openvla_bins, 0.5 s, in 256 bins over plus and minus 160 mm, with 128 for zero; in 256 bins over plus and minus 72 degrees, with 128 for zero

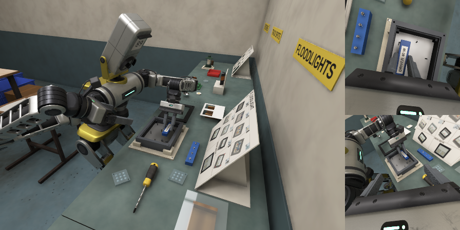R -186 -3 621, 55 15 82, 73 40 -56, 110. L -21 60 870, -19 98 5, -94 -20 27, 25. Base. Camera 566, 4 -86 -50

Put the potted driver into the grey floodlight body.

128 128 128 128 128 128 255 128 146 138 128 128 128 1 128 128 128
